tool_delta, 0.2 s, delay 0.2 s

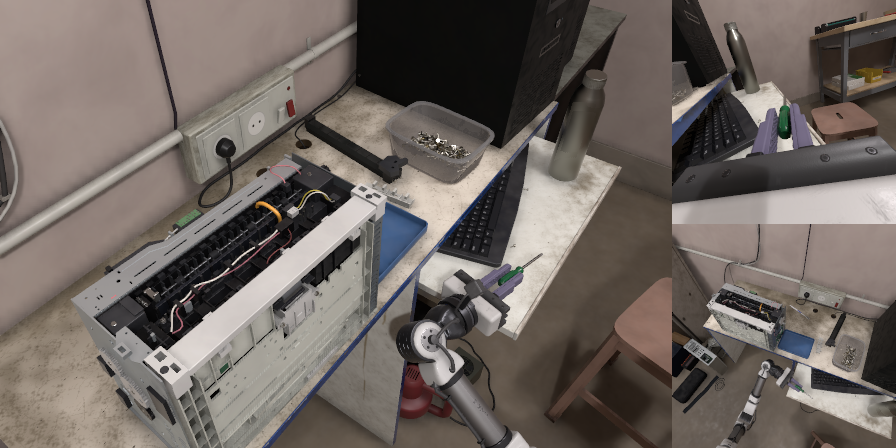R 307 778 658, 79 -1 62, 62 -2 -79, 17. Camera 1521, -1 70 71, 100 1 0

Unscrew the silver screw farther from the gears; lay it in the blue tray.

R539501500500500500483
